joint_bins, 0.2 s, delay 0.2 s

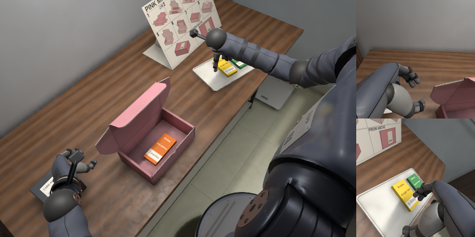R joints 22 27 -20 93 -5 -111 93, 509 -374 883, -2 1 -100, 8 -100 -1, 66, tips 15 6 125, 24 88 125, 6 87 125, -10 40 66, -21 40 60. L joints 14 58 -23 102 67 -37 45, 555 280 971, 14 -65 -75, -98 -21 0, 35, tips 15 -22 124, 24 -72 125, 6 -72 125, -10 -40 66, -22 -39 60. Torso joints 789. Base. Camera 136 355 1648, 36 -43 -83, -78 -63 -2

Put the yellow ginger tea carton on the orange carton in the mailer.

141 129 134 100 129 128 140 175 128 128 128 128 128 128 128 128 128 128 128 128 128 128 128 128 128 128 128 128 128 128 93 128 128 128 128 128 128 128 128 128 128 128 128 128 128 128 128 128 128 128
